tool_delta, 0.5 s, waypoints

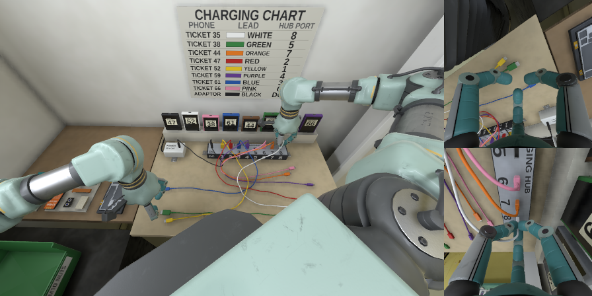R 245 526 467, 11 99 0, 53 -6 85, 0, tips 0 -7 146, 6 4 147, -6 5 146. L -209 514 207, 0 100 0, -100 0 4, 23, tips 0 20 133, 17 -9 132, -17 -10 132. Base. Head -33 50. Camera 599, 0 77 64, 100 0 0

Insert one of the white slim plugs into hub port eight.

R501499512500500500503t500513493i484490489m516490489 L498500500501500500500t500500500i500500500m500501500 B500500501 E500500
